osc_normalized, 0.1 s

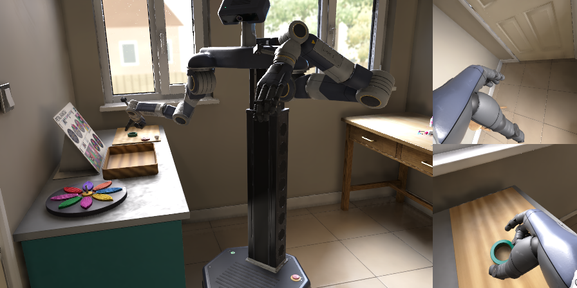R -43 -874 63, 6 -65 -76, -100 -9 -1, 49, tips 15 3 125, 15 90 125, 6 44 74, -10 40 66, -21 39 59. L 394 296 344, 0 0 -100, -100 0 0, 96, tips 15 12 123, 21 -106 124, 4 -106 125, -13 -107 122, -28 -104 102. Base. Camera 1259 787 547, -75 -59 -28, -61 79 -4

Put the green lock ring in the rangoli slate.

[-0.002, 0.000, -0.008, 0.000, 0.000, 0.000, -0.02, 0.000, 0.000, 0.000, 0.000, 0.000, 0.000, 0.000, 0.000, 0.000, 0.000, 0.000, 0.000, 0.000, 0.000, 0.000, 0.000, 0.000, 0.000, 0.000, 0.000, 0.000, -1.00, 0.000, 0.000, 0.000, 0.000, 0.000, 0.000, 0.000, 0.000, 0.000, 0.000, 0.000, 0.000, 0.000, 0.000, 0.000, 0.000, 0.000, 0.000]
